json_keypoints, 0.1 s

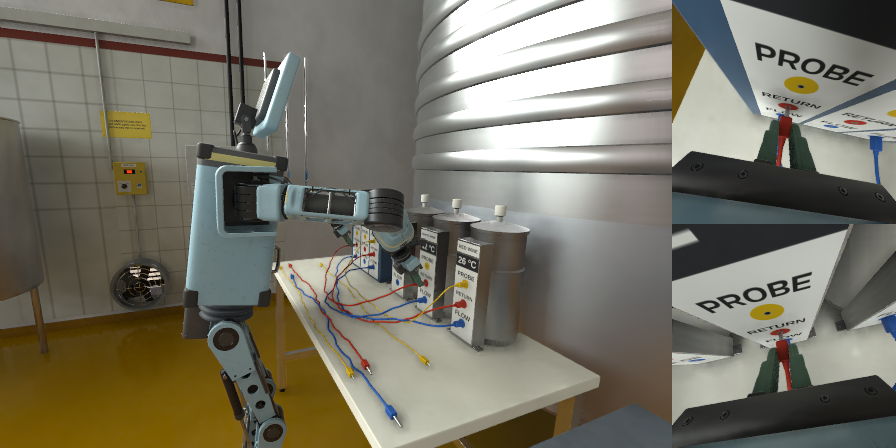R 582 -180 133, 56 0 -83, -1 -100 0, 15. L 581 428 132, 56 1 -83, 1 -100 0, 15. Base. Camera -92 -1095 546, 35 92 -18, 93 -36 1
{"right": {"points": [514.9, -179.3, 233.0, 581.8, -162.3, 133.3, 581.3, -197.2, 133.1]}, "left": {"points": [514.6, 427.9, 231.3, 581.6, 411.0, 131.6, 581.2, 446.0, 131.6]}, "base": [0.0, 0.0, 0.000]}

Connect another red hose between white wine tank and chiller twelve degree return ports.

{"right": {"points": [525.6, -179.2, 232.0, 593.7, -170.0, 133.1, 593.5, -190.0, 133.1]}, "left": {"points": [526.3, 427.4, 230.3, 594.6, 418.0, 131.6, 594.2, 438.0, 131.5]}, "base": [-0.1, 0.0, 0.000]}
